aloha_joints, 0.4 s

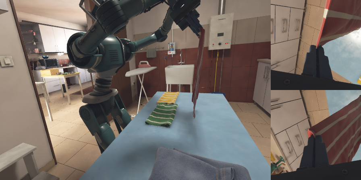R joints 106 26 -72 85 -108 97 -36, 580 -117 1256, 58 0 -82, -82 0 -58, 2. L joints 109 29 -76 85 74 -95 -36, 583 131 1261, 59 1 -81, -81 0 -59, 2. Torso joints 434. Base. Camera 574 -763 1172, -40 88 -25, 91 40 -8
[1.898, 0.499, -1.325, 1.483, 1.295, -1.652, -0.628, 0.02, 1.846, 0.462, -1.259, 1.481, -1.888, 1.688, -0.620, 0.01, 0.434, 0.000, 0.000, 0.000]

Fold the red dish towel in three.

[1.900, 0.497, -1.326, 1.480, 1.296, -1.652, -0.628, 0.00, 1.848, 0.463, -1.259, 1.484, -1.890, 1.689, -0.620, 0.00, 0.433, 0.000, 0.000, 0.000]
